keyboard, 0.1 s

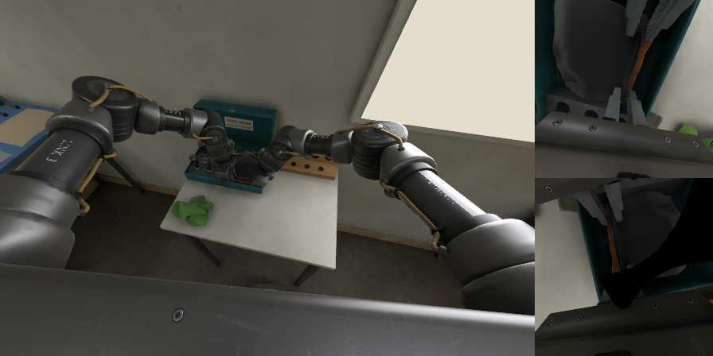R -51 661 450, -34 92 20, 22 -13 97, 13. L -146 661 471, 6 99 11, -21 12 -97, 13. Base. Head 5 55. Camera 692, 0 82 57, 100 0 0

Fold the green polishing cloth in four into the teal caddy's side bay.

R> a1 r2 k1 z5 L> r2 k1
